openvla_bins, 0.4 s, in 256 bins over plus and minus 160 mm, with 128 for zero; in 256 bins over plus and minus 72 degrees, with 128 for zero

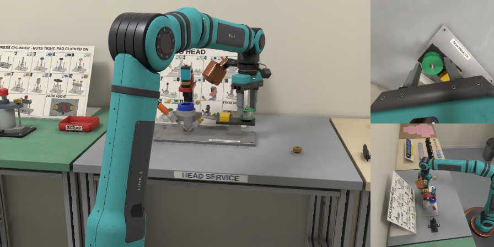R 203 -46 1463, 0 96 28, -70 21 -69, 57. Camera 468, 0 -96 -28

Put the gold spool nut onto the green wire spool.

146 96 99 128 115 124 132
